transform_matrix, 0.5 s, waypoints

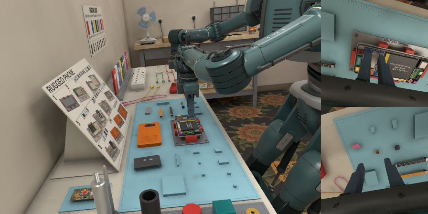R 400 -285 92, 0 1 -100, 0 100 1, 40. L 389 -44 53, 1 0 -100, -1 100 0, 14. Base. Camera 497 817 408, 0 -94 -35, -100 3 -9
right matrix: -1.000 0.001 0.002 0.400 0.001 1.000 0.005 -0.285 -0.002 0.005 -1.000 0.092; gripper: 0.040
left matrix: -1.000 -0.005 0.005 0.389 -0.005 1.000 0.003 -0.044 -0.005 0.003 -1.000 0.053; gripper: 0.014
base: 0.000 0.000 0.000

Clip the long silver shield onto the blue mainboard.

right matrix: -1.000 -0.004 0.004 0.400 -0.004 1.000 0.008 -0.284 -0.004 0.008 -1.000 0.091
left matrix: -1.000 -0.005 0.004 0.389 -0.005 1.000 0.003 -0.044 -0.004 0.003 -1.000 0.045; gripper: 0.012
